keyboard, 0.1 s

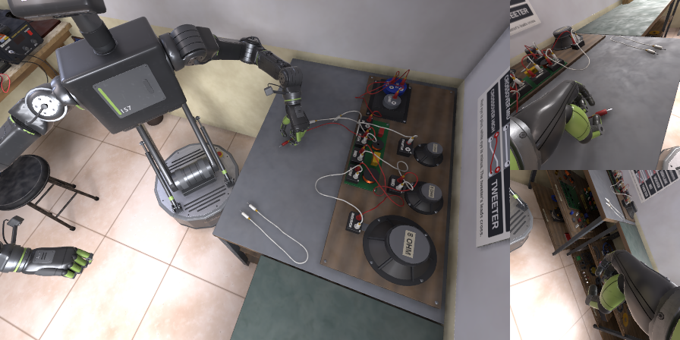R -587 749 95, 5 98 -21, 97 0 23, 11, tips 18 28 107, 18 65 107, 7 44 74, -10 40 66, -22 39 59. L 49 791 533, -32 92 -25, -55 4 83, 10, tips 17 -29 106, 17 -65 108, 7 -43 74, -10 -40 66, -21 -40 59. Base. Camera 807, -8 88 46, 100 9 0

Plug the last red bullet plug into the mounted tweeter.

L> a1 f6 s1 x1
